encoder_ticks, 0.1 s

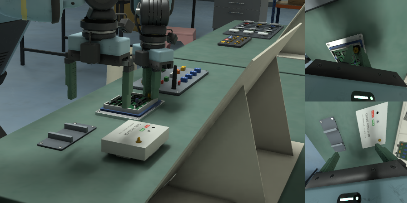R joints 133 39 -96 78 -83 91 -54, 610 -268 114, 1 0 -100, 100 5 1, 109. L joints 134 14 -111 79 -75 74 126, 574 56 36, 1 0 -100, 91 -42 1, 21. Torso joints 330. Base. Camera 1104 -1095 412, -39 87 -30, 90 43 5
3556,2491,951,2938,1109,3087,1435,109,3573,2204,782,2946,1194,2891,3485,21,330,0,0,2048

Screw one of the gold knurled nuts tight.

3561,2491,953,2939,1111,3090,1435,109,3607,2191,739,2947,1234,2866,3790,21,327,0,0,2048
